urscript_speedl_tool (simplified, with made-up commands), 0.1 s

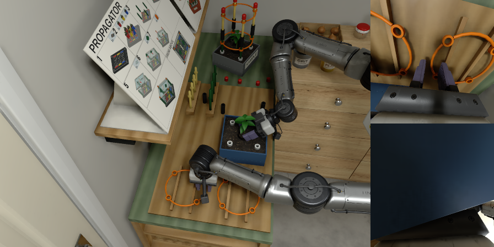R 170 988 754, -86 49 -13, 15 0 -99, 48. L 1 1032 547, 0 100 0, -98 0 19, 30. Base. Camera 1093, -5 77 63, 100 7 0

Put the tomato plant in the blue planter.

right: speedl(in_tool([0.000, 0.000, 0.000, 0.00, 0.00, 0.00]), a=5)
right: rq_move(132)
left: speedl(in_tool([0.000, 0.000, 0.000, 0.00, 0.00, 0.00]), a=5)
left: rq_move(174)
set_base([0.000, 0.000, 0.00])
